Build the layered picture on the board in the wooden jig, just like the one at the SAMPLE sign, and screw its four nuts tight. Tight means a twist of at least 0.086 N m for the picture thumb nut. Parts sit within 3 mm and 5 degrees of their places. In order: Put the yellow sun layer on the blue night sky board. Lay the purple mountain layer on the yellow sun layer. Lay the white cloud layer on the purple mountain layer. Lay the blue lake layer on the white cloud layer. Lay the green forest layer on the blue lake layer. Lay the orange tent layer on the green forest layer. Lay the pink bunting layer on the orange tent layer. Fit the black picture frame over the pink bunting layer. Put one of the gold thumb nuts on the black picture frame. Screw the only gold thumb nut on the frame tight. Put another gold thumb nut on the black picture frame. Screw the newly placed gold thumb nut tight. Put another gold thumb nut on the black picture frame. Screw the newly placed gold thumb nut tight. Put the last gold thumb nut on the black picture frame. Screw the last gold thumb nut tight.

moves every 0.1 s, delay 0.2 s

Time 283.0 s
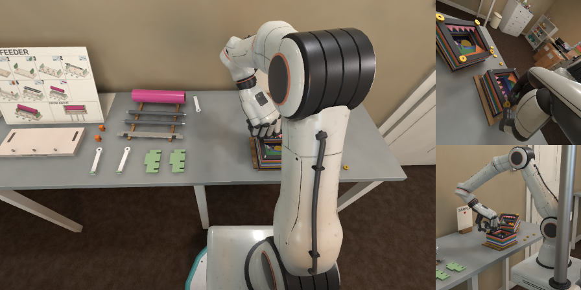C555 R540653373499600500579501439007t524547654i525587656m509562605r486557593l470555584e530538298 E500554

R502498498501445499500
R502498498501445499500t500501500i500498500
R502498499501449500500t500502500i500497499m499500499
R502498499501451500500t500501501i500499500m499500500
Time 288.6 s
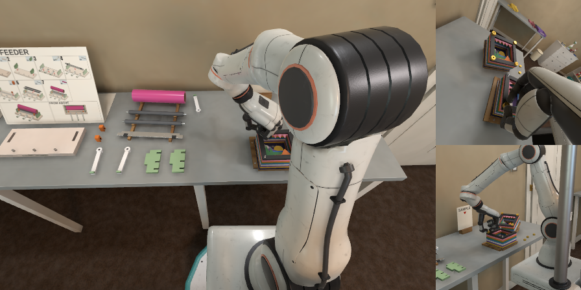C555 R540652373500600501590500455000t524552654i526582656m509562596r486558586l469557578e530538298 E500554

R500503502499558502500t502508496i502492496m500501497r500501498l501500498
R501503502500557502500t502509496i502491496m500501497r500501497l501501498
R502503502500556502500t501508497i501492497l500501498
R502502501500552502500t501503499i500497499m500500501r499500500l500500501
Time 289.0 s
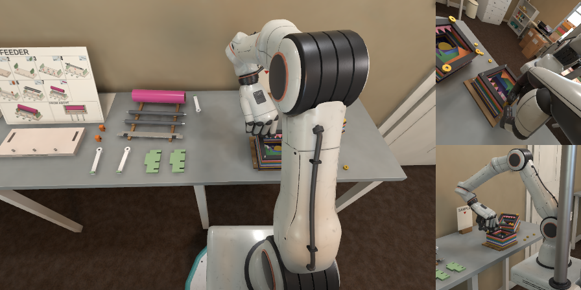C555 R539652374501600500512500401000t524552654i526582656m509563593r486560583l469558575e535546312 E500554

R502502500501542502500t500499500i499500500r500499502
R502502499501526502500i500501500
Rt501498500i500503500
Rt501497500i500503500
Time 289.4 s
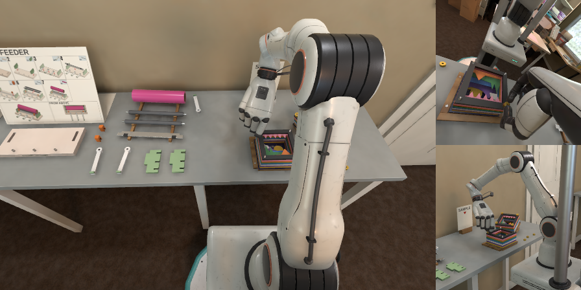C555 R539653374501600499451500413001t524551654i526582656m509563593r486559584l469558576e543546313 E500554

Rt500497500i499503500
Rm500500501
R500499499500487500500m500499506r500499503l500499502
R500499499500470500500t500499501m500499508
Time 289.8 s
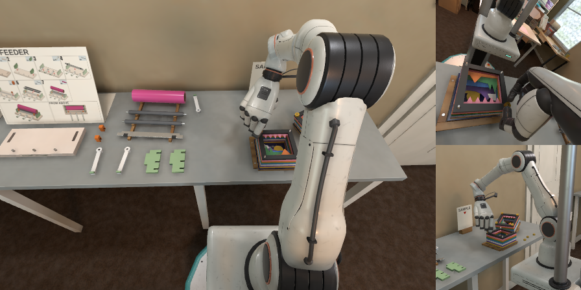C555 R539653374500600500450500413006t524548654i525586656m509563594r486559584l469558576e543546312 E500554

R499499499500456499500m499499507l500499502
R499499498500447499500m499499505r500500503l501500502
R499499498500444499500m500500503l501500502
R500499498500442499500m500500503r500500503l501500502
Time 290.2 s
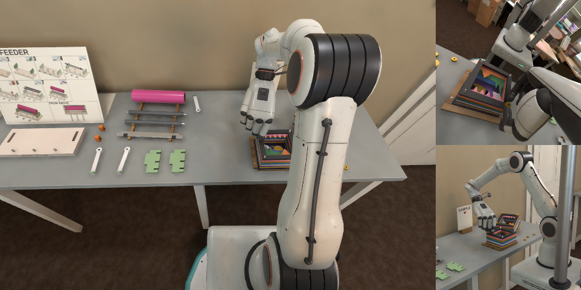C555 R539653374499600500498500400006t524547655i525587656m509562602r486558587l469557578e536546312 E500554

R500498497500442498500m500501502r500500503l500500502
R500498497500443498500r500500503l500500502
R501498498500443498500r500500503l500500502
R502498498500442499500l500500502
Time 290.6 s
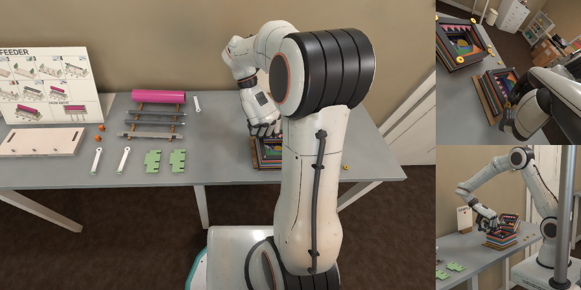C555 R540653373499600500583501444006t524547655i525587656m509562605r486558591l469557582e530538299 E500554

R502498498501443499500r500499502l501499502
R502498498501445499500t500501500i500499500l501499502
R501498499501449500500t500502499r499500500l501499501
R502498500501451500500t500501500
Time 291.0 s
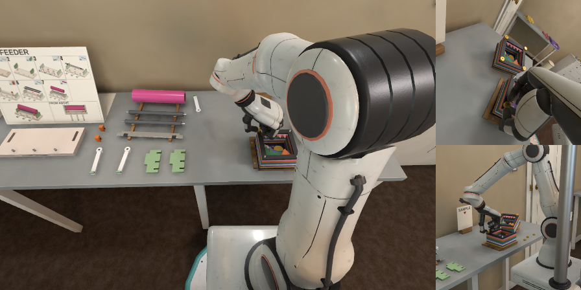C555 R541653373500600499599501516006t524547655i525587656m509562605r486557594l470556584e534531278 E500554

R502498500502456500500t500504500i501495500
R502499500502462500500t500504500
R502499500502474500500t500504500i500495500
R501498500502488500500t500501499i500497498
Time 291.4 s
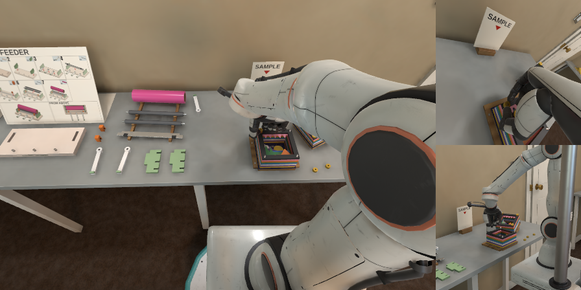C555 R541653373500600499564501577002t524550655i526584657m509562605r485557594l470556585e539529261 E500554

R500499499501505500500t501505497i501493496m500500496r500500496l500501497
R499500498500521501500t501510494i502489493l501500496
R498500498500533501500t501506497i502493497m500500495r500500496l501501496
R498500499500541500500t500504498i501495497m500500495r500500496l501501497
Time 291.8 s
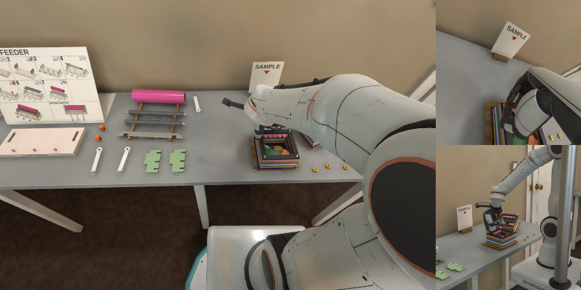C555 R542653373500600500562500578000t525552653i526583656m509562602r486557591l470556582e539529261 E500554

R497500500500547499500i501494497r500501496l500501497
R497501500499551499500t501507497i501492497m500500496r500501496l500501497
R497501501499554500500t501508497m500500496r500501496l500501497
R497501501499556501500i501491496m500501496r500501497l500501497
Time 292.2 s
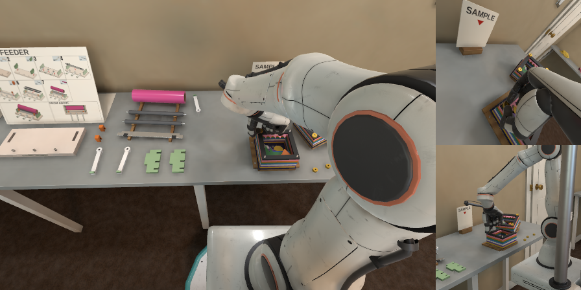C555 R541653372500600501595500530000t524552654i526582656m509562597r486557587l470557578e534531278 E500554

R498501502499557501500t502510496i502490496m500501497r500501497
R498502502499558501500i502489495m500501498r500502498l501500498
R499502502499557501500t502511495m500501498r500502498
R500502502499556501500t501510495m500501498r500502498l500501498
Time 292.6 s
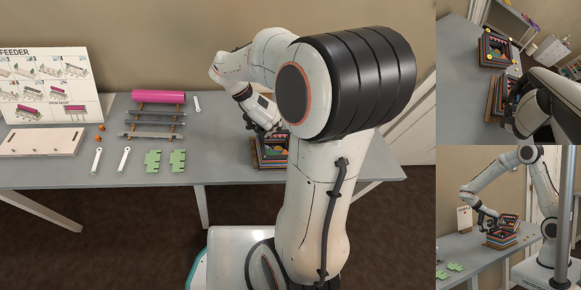C555 R540652373501600502585500447000t524552654i526582656m509563592r486558583l469559575e530539300 E500554

R501502502499558502500t501509496i502491496m500500498r499502498
R502502502500558502500
R502502501500554502500t501506498i501494498r500500499
R502502500501548502500t500501499i500498499m500500501r501499500
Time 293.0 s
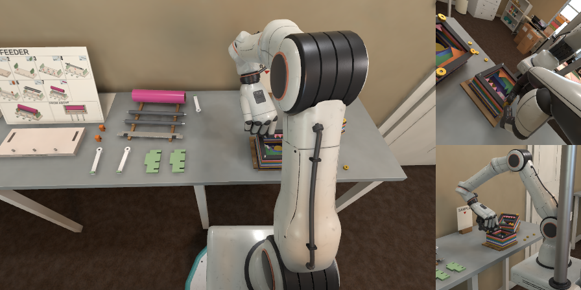C555 R539652374501600500503500400000t524552654i526582656m509564590r485561580l469560573e536546313 E500554

R502502499501537502500t500499500i499501500r501499501l500500501
R502501499501519501500t500499500i499502500r500500501
R501501499501500501500t501498500i500503500
R500500498500481501500t501497500i500503500
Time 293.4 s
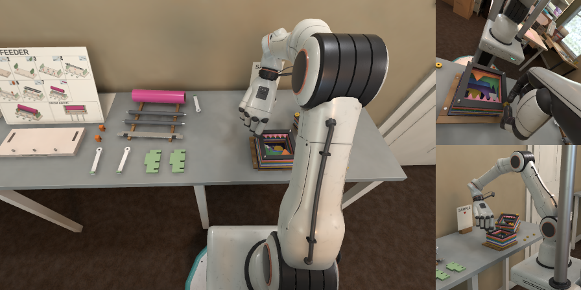C555 R539653374501600500451500413001t524551654i526582656m509564590r486560581l468559573e543546312 E500554

R500500498500464501500t501496500i500503500
R499499499500452500500
R499499498500446499500m500499505r500498503l501498503
R499499498500443499500m500499508r500498506
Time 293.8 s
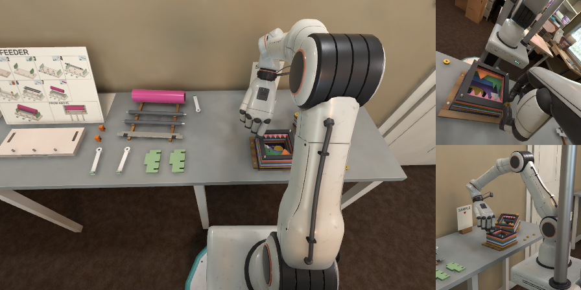C555 R539653374499600501487500401006t525547654i525586656m509564591r486560581l468560573e537546313 E500554

R500499497500442499500m500500509l501497507
R501498498500443498500m500500508l500500505
R501498498500443498500m500500503r500500503l500501504
R501498498500443498500m500500503l501500502
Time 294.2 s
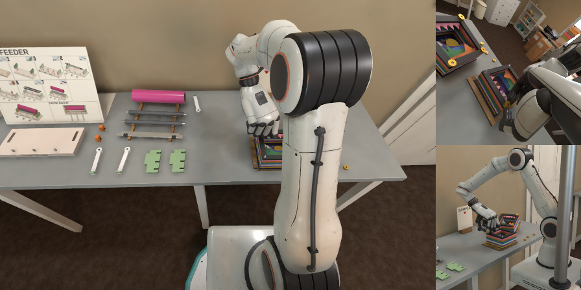C555 R540653373498600501567501426007t525546654i525587656m509563600r486558587l469556579e530540302 E500554

R502498498501444499500m500500502r500500503l501500502
R502497498501445499500r499500503l500499502
R502497498501446499500m500499502r500499504l501499502
R502498499501449500500t500503499i500497499m500499500r500499502l501499501
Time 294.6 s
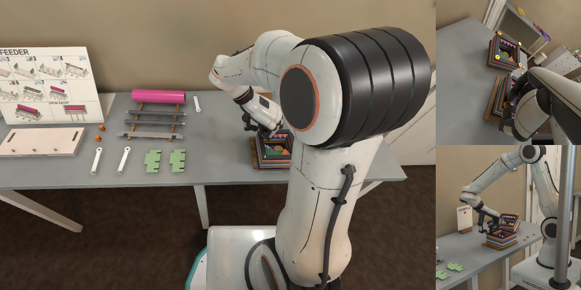C555 R541653373500600499599500514007t525546654i525587656m509562604r486558591l469557583e533531281 E500554

R502499500501452500500t500502500i500498500m500500501r500499502l501499501
R502499500502459500500t499504501i500496501
R502498500502467501500i500501501
R501498500502480501500t500503501
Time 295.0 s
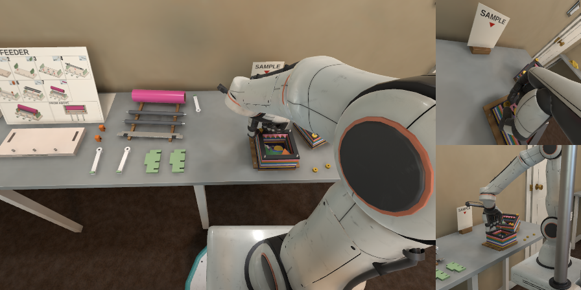C555 R541653373501600499564501576004t525549654i525585657m509562605r486557594l470555585e538529263 E500554

R501499500501494500500t500499500i500498499
R500499499501512500500t501503498i501493498m500500498r500501498l500500498
R499499499501527500500t501507496i502489496m500499495r500500496l501500496
R498500499500537500500t501510495i502488494r500500496
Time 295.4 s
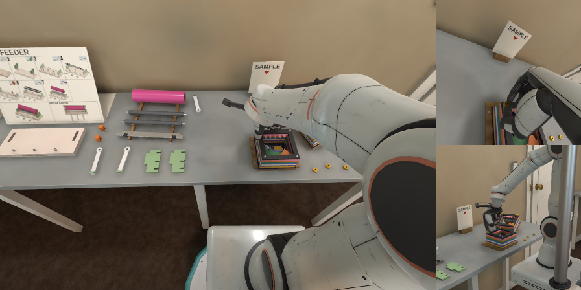C555 R542653373500600499553500585002t524550655i525585657m509562605r486557594l470555585e539529260 E500554

R497501499500544500500t501507497i501492496m500500495r500500496l501501496
R497501499500549500500t501508496i501491496m500500495r500500496l501501496
R497501500499553500500t502509496m500500496r500501496
R497501501498555500500t502510495i502490495m500500496r500501496l500501497
